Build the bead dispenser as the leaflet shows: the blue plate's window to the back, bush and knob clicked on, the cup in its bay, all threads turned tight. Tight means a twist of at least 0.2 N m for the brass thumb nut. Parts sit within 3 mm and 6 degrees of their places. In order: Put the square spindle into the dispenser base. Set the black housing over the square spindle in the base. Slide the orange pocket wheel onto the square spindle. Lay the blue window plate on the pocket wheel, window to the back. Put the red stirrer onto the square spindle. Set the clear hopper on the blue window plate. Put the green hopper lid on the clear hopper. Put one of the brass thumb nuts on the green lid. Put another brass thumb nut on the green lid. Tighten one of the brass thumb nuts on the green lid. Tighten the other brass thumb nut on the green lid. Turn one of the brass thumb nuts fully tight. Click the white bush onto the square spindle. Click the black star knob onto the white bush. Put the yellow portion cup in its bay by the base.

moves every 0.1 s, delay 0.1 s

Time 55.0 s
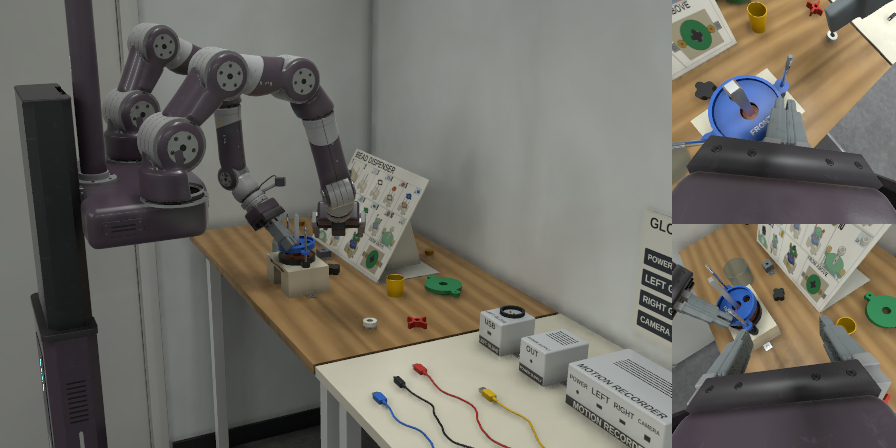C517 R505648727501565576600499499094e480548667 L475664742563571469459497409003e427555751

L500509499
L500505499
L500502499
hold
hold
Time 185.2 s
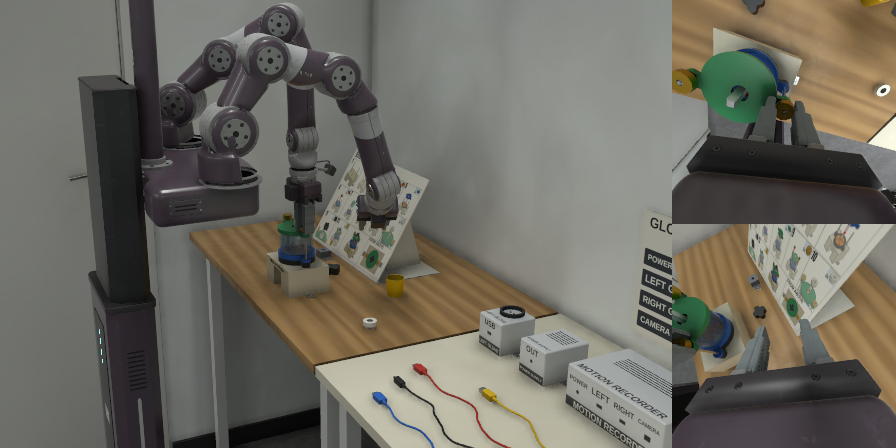C517 R526649742494564576600500508044e502549687 L483653740501600501545500411024e471526741

L497499501500532500500
L497499500500511500500
hold
L497499500500500500500
L497499500500497500514
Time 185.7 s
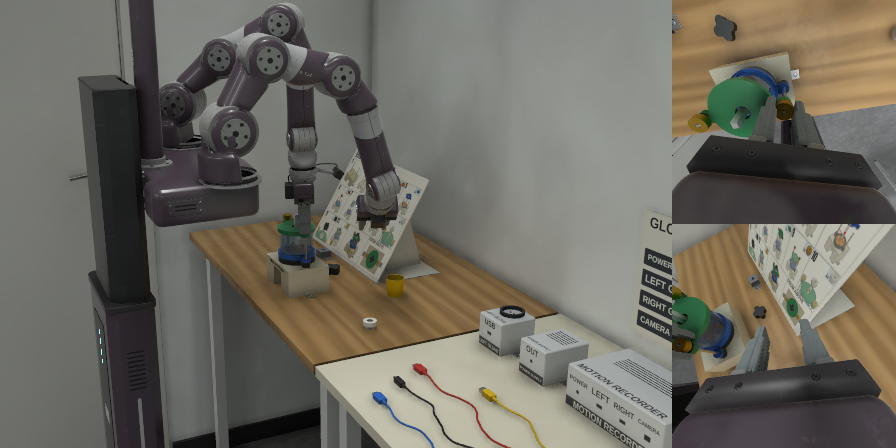C517 R526649742494564576600500508044e502549687 L483653740502600500507500400024e471526742

L498499500500478500500
L498500501500459500500
L498500501500450500500
L499500500500448500500
L499500500500448500500
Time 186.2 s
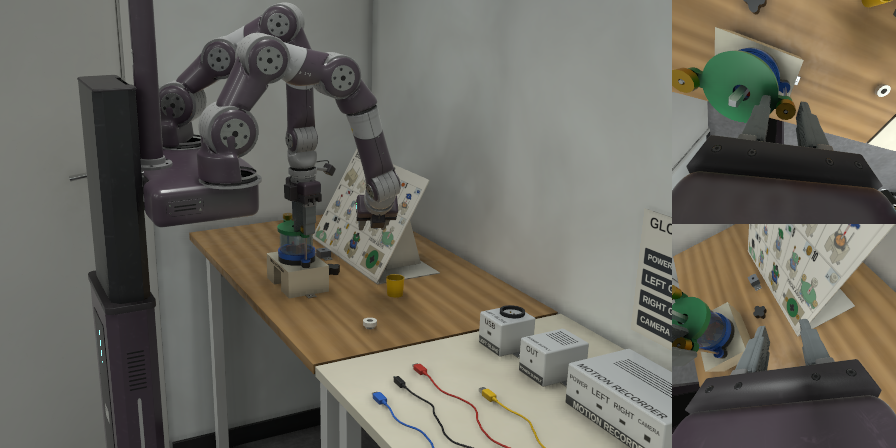C517 R526649742494564576600500508044e502549687 L482653740501600501562500422038e471526741

L498500500500449500500
L498499501500449500500
L498499501500449500500
L498500500500449500500
L498500500500449500500
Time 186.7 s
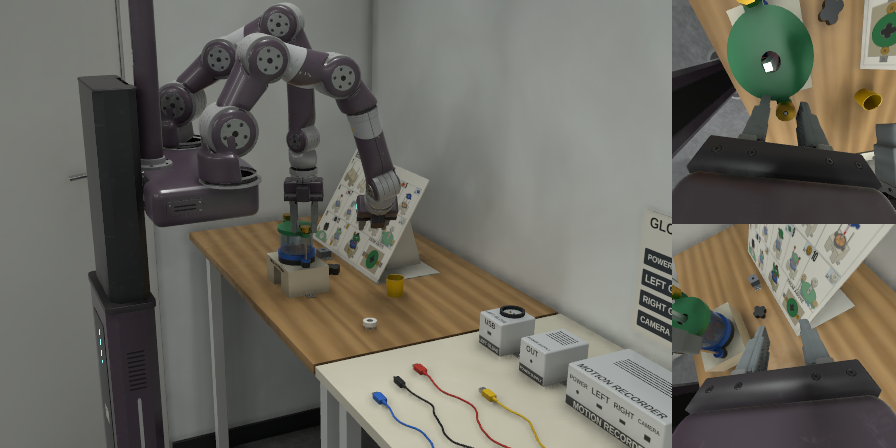C517 R526649742494564576600500508044e502549687 L482653740499600502600501508038e471526741

L499500500500449500500
L498500500500449500500
L498500500500449500500
L498499500500449500500
L499499500500449500500
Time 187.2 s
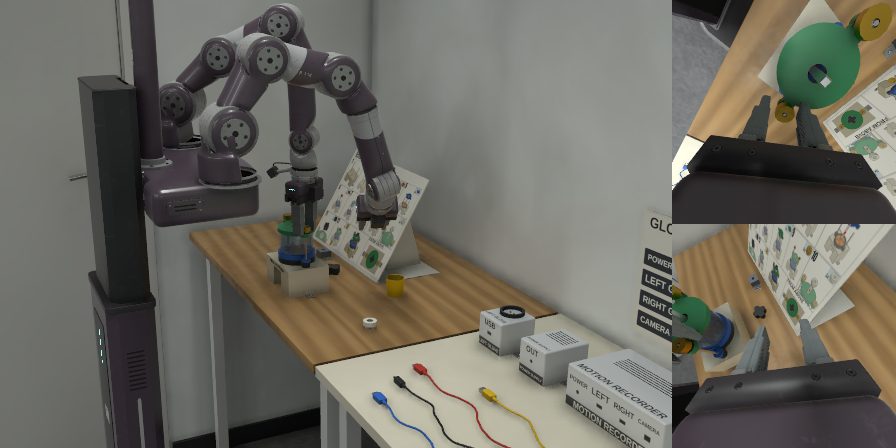C517 R526649742494564576600500508044e502549687 L482653740498600501550500586038e471527742

L499499500500449499500
L499499500500448499500
L499499500500448500500
L499499500499449500500
L499499500500449500500
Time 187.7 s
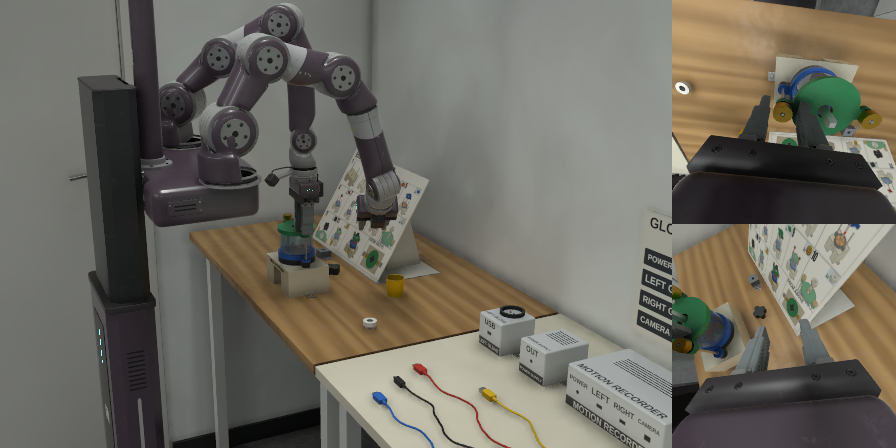C517 R526649742494564576600500508044e502549687 L482653740499600499457500590038e471527742

L500499501500449500500
L500499500500449500500
L500499500500449500500
L499500500500450500500
L499499500500449500500
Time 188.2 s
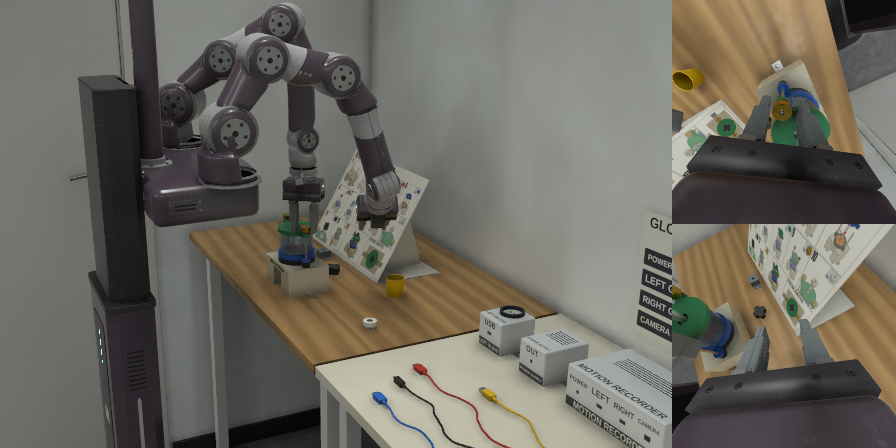C517 R526649742494564576600500508044e502549687 L482653740500600498401500515038e472526743

L499499500500449499500
L499499501500449499500
L499500501500453500500
L499499500500471500500
L498499500500490500500
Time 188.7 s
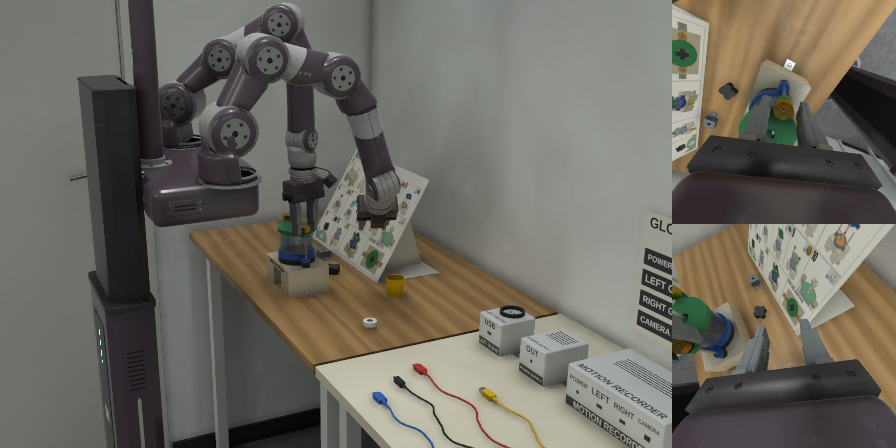C517 R526649742494564576600500508044e502549687 L482653740501600499427500432038e471526742

hold
hold
L499500500500522500462
L499500500500543500500
L498500499500552500500
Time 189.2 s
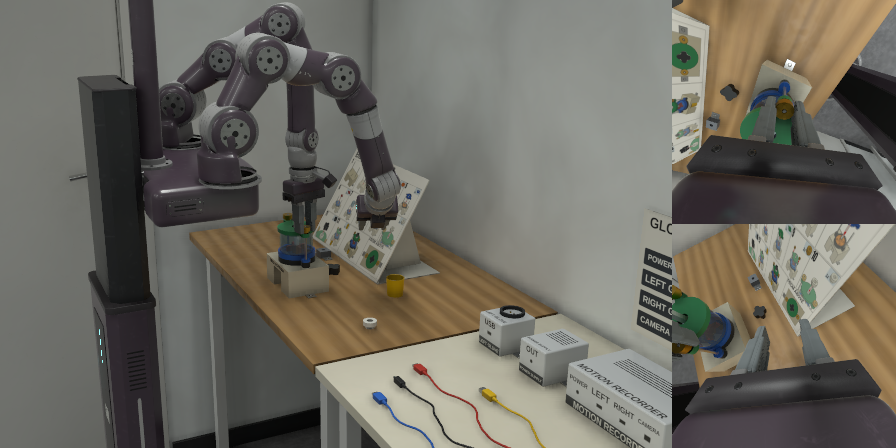C517 R526649742494564576600500508044e502549687 L483653740501600499416501446024e472526742

L497500499500552500500
L497500499500552500500
L497500499500552500500
L496500499500552500500
L496500499500552501500
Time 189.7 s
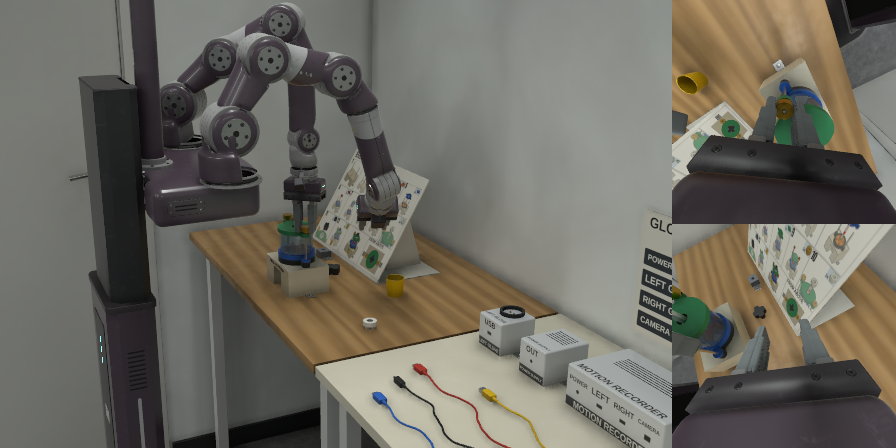C517 R526649742494564576600500508044e502549687 L483653740500600499404501529024e471526743

L495500499500553501500
L495500499500552501500
L495500499500552501500
L494500500500552501500
L494500500500552501500
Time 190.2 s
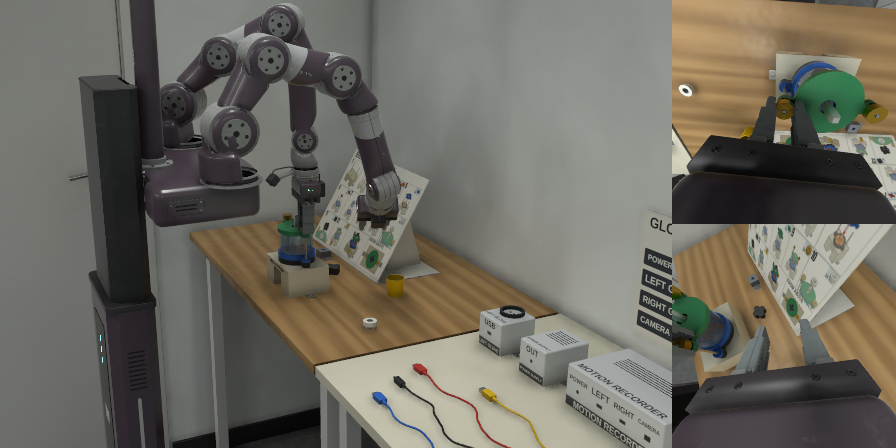C517 R526649742494564576600500508044e502549687 L483653740499600499479501598024e471527742

L494500500500553501500
L494500501501552501500
L494500501501552501500
L495500501501552501500
L495500502500552501500
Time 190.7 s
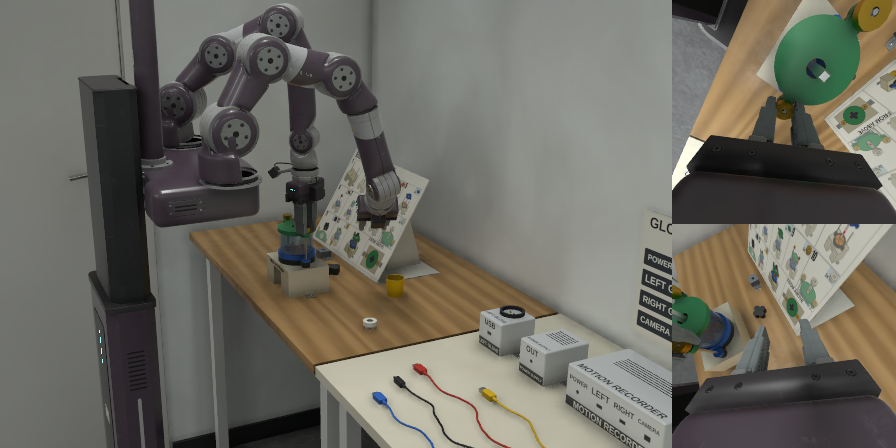C517 R526649742494564576600500508044e502549687 L483653740500600501569500573024e471527742

L495500502501552501500
L495500502501552501500
L496500502501552501500
L496500502501552501500
L496500502501552501500
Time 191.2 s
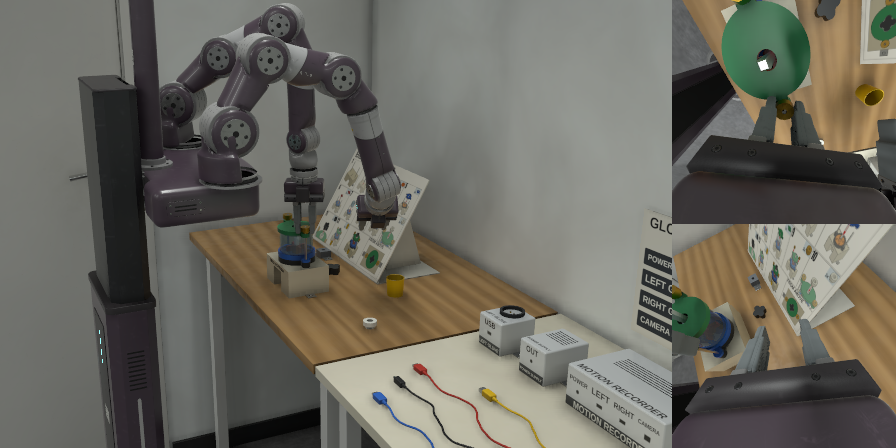C517 R526649742494564576600500508044e502549687 L483653740500600501599500484024e471527741

L497500502501552501500
L497500502501553500500
L497500501500552500500
L497500501500552500500
L498500501500549500500
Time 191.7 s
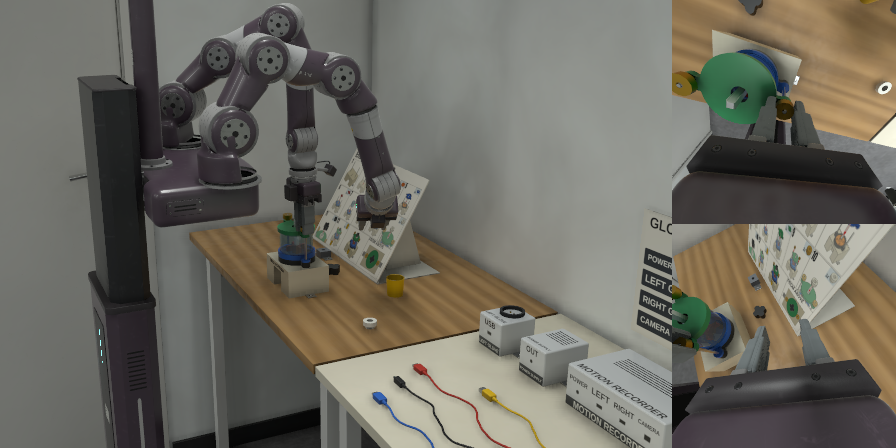C517 R526649742494564576600500508044e502549687 L483653740501600501543500410024e471527741

L498500501500531500500
L498500500500511500500
hold
hold
L498500500500477500514
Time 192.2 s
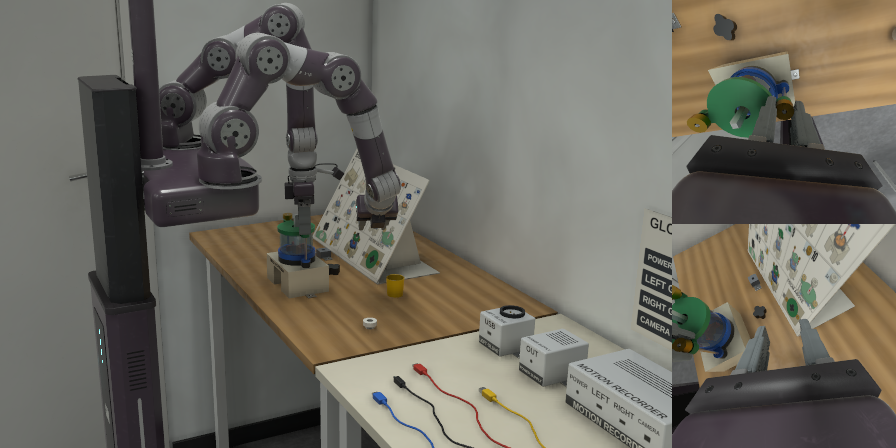C517 R526649742494564576600500508044e502549687 L483653740502600500507500400024e471527742

L498500501500454500500
L498499501500446500500
L498499500500445500500
L499500500500445500500
L499500500500446500500
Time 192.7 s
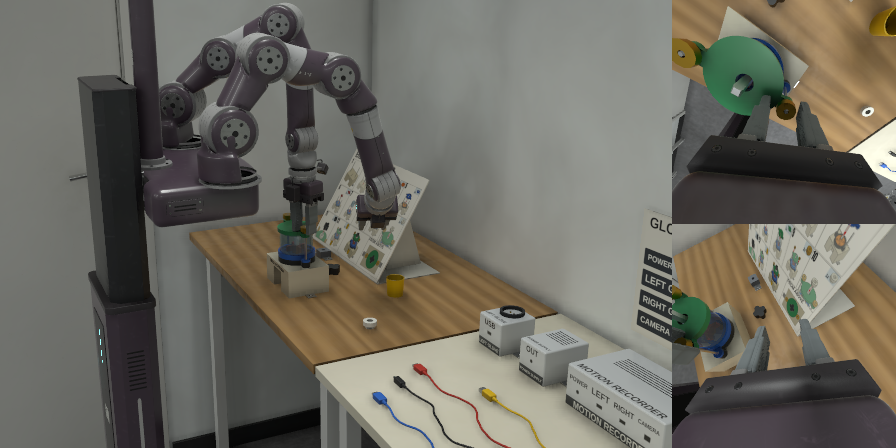C517 R526649742494564576600500508044e502549687 L482653740501600501580500440038e471526741

L498500501500445500500
L498500501500446500500
L498500500500446500500
L498499500500445500500
L498499500500445500500
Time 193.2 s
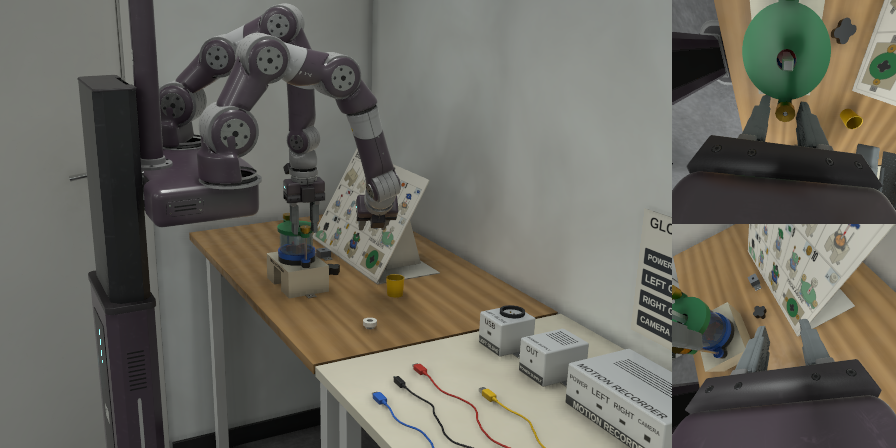C517 R526649742494564576600500508044e502549687 L482653740499600502596500528038e471527741

L498500500499446500500
L499500500499446500500
L499500500500445500500
L499499500500446500500
L499499500500446500500
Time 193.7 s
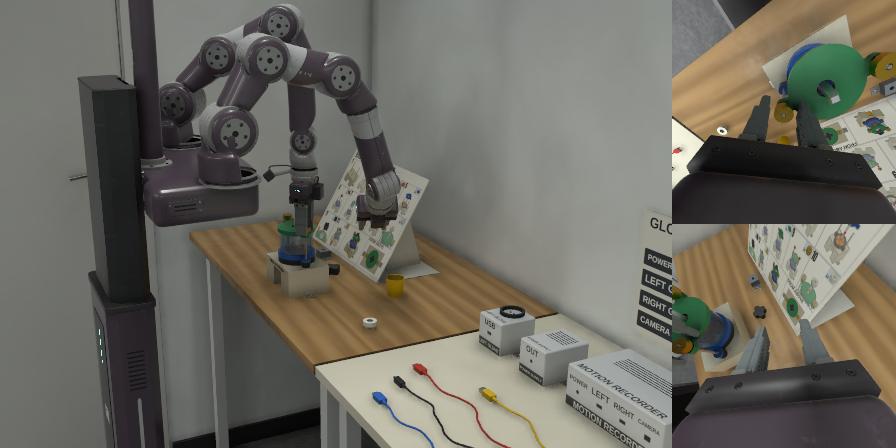C517 R526649742494564576600500508044e502549687 L482653740498600500515501599038e471527742

L499499500500445500500
L500499500500445500500
L499499500500446500500
L499499500500446500500
L500499500500445500500
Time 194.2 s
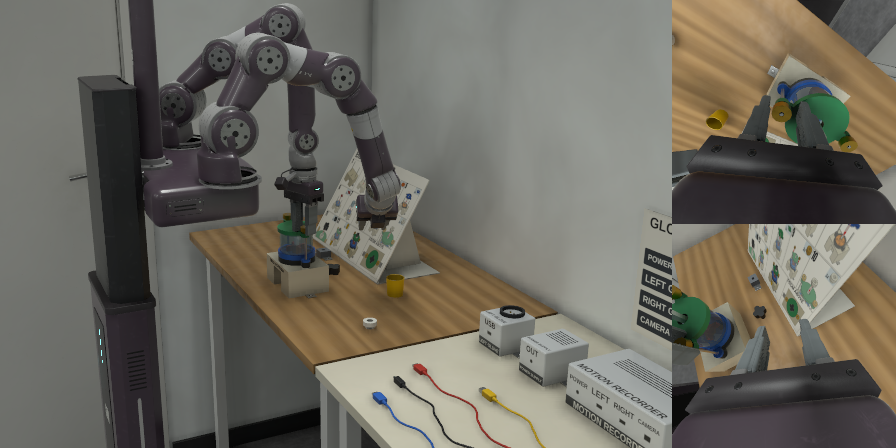C517 R526649742494564576600500508044e502549687 L482653740499600499423500564038e472527743

L500499500500445500500
L499499500500446500500
L499499501500450499500
L499499501500469499500
L499499500
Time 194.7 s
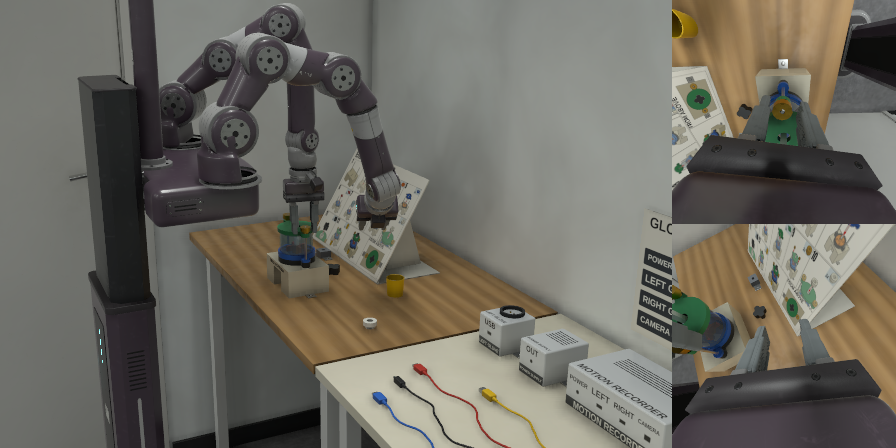C517 R526649742494564576600500508044e502549687 L482653740501600499404500472038e472527742

L499499500500499500500
hold
L499500500
hold
hold
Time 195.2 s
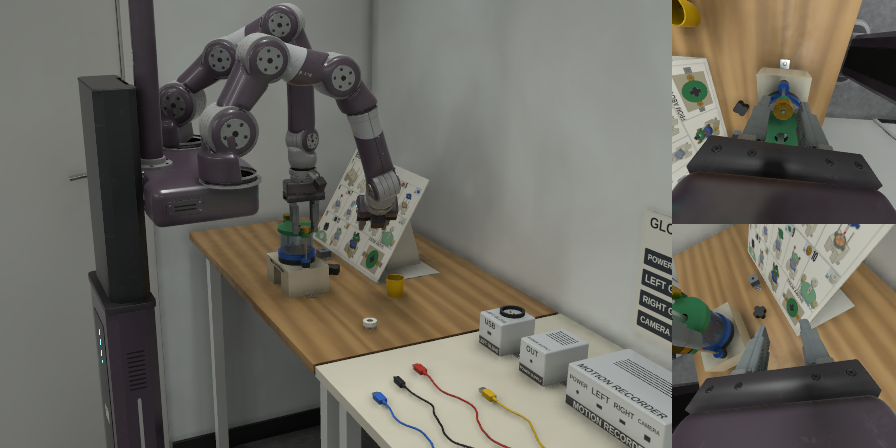C517 R526649742494564576600500508044e502549687 L482653740501600499405500469038e472527742

L498499500500523500462
L498499500500545500500
L498500500500554500500
L496500500500555501500
L496500500500555501500
